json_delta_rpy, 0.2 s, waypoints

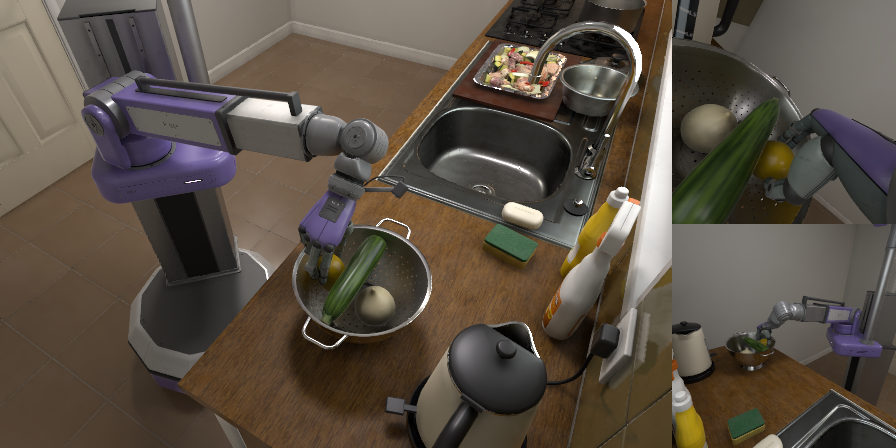R 570 362 104, 3 -14 -99, 72 -68 11, 51, tips 15 13 122, 24 79 123, 6 78 123, -8 29 66, -17 31 59. Camera 1066 262 733, -68 16 -72, 25 97 -1

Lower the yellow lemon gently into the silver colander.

{"arm": {"position": {"x": 3.9, "y": 4.3, "z": -10.9}, "rotation": {"roll": 0.1, "pitch": 0.0, "yaw": 0.0}, "grip": 0.39, "thumb": {"thumb_x": 0.1, "thumb_y": 9.2, "thumb_z": -1.8}, "index": {"index_x": -0.6, "index_y": -5.0, "index_z": -0.7}, "middle": {"middle_x": -0.6, "middle_y": -4.9, "middle_z": -1.3}, "ring": {"ring_x": -0.3, "ring_y": 0.1, "ring_z": -1.1}, "little": {"little_x": 1.2, "little_y": -0.2, "little_z": 1.5}}}
